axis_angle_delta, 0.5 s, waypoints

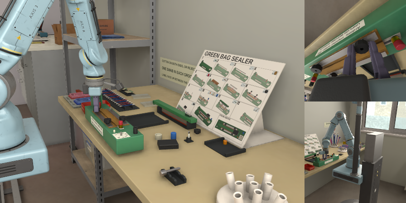R 387 68 80, 0 0 -100, 39 92 0, 23. Base. Camera 79 -977 417, 44 85 -28, 89 -46 0

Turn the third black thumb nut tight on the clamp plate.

position: -0.7 1.0 -0.1; rotation: 0.00 0.00 -1.00 64.2; gripper: 0.0
base: 0.0 0.0 0.0
